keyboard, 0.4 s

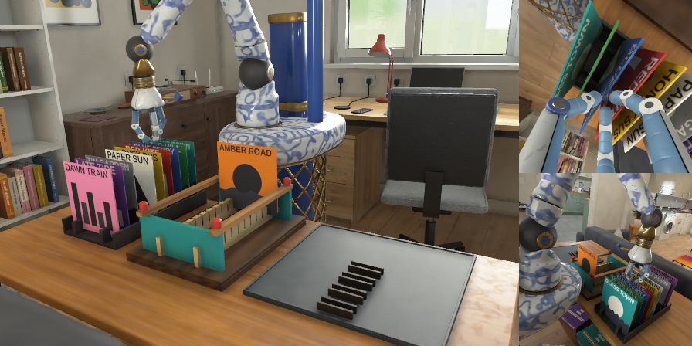R -321 282 1281, 3 100 4, -53 5 -84, 15, tips 0 -15 147, 13 7 147, -14 8 146. Base. Camera 502, -1 30 95, 100 4 0

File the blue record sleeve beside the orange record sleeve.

> f16 x12 thumb 0 7 0 index -7 -4 0 middle 5 -4 0
